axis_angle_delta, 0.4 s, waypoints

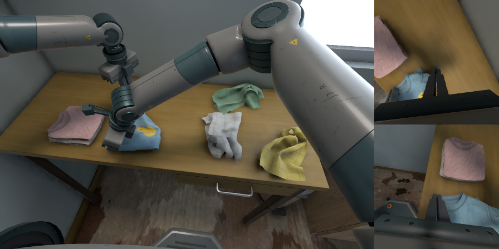R 418 311 859, 0 46 -89, 100 1 0, 4. L 620 296 905, 0 0 -100, 91 -42 0, 4. Base. Head 7 53. Camera 130 12 1414, 60 7 -80, 12 -99 0

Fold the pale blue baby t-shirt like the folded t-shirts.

right position: 0.0 -0.3 0.9; rotation: -0.88 0.47 0.02 0.2; gripper: 0.5
left position: 0.0 0.0 0.0; gripper: 0.5
base: 0.0 0.0 0.0
head: -0.1 -0.1
